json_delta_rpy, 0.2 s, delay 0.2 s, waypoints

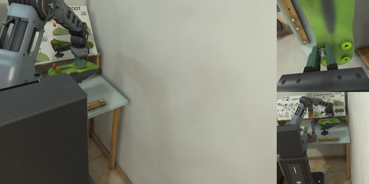R 392 -382 213, -1 0 -100, 100 -8 -1, 16. Base. Camera -442 12 689, 57 -60 -57, -65 -75 14

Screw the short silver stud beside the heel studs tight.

{"arm": {"position": {"x": 0.1, "y": 0.0, "z": 0.2}, "rotation": {"roll": 0.0, "pitch": 0.0, "yaw": -29.5}, "grip": 0.11}, "base": {"forward": 0.3, "left": 0.0, "turn_left": 0.0}}
